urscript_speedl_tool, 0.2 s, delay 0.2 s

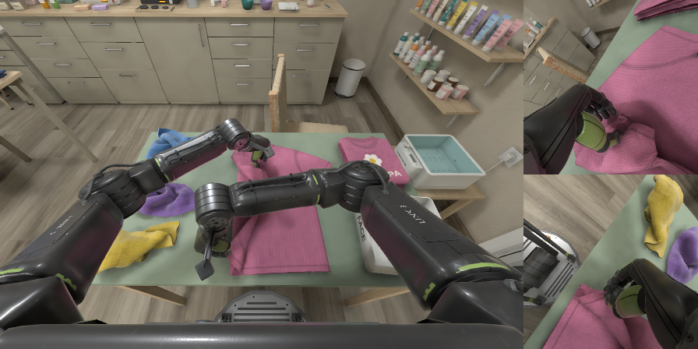R -90 539 163, 46 89 0, -89 46 1, 0, tips 16 46 121, 21 59 125, 4 59 125, -12 53 122, -28 56 109. L -4 543 483, 0 100 0, -55 0 -83, 27, tips 15 -25 124, 21 -67 125, 3 -68 125, -12 -68 121, -27 -70 110. Base. Head 0 52. Camera 581, 0 79 61, 100 0 0

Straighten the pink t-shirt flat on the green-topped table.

speedl(in_tool([0.000, 0.000, 0.000, 0.00, 0.00, 0.00]), a=5) # right
rq_move(255) # right
set_thumb([0.000, 0.000, 0.000]) # right
set_index([0.000, 0.000, 0.000]) # right
set_middle([0.000, 0.000, 0.000]) # right
set_ring([0.000, 0.000, 0.000]) # right
set_little([0.000, 0.000, 0.000]) # right
speedl(in_tool([0.001, -0.001, 0.033, 0.00, 0.00, 0.00]), a=5) # left
rq_move(181) # left
set_thumb([0.000, 0.000, 0.000]) # left
set_index([0.000, 0.000, 0.000]) # left
set_middle([0.000, 0.000, 0.000]) # left
set_ring([0.000, 0.000, 0.000]) # left
set_little([0.000, 0.000, 0.000]) # left
set_base([0.000, 0.000, 0.00])
set_head([0.00, 0.00])
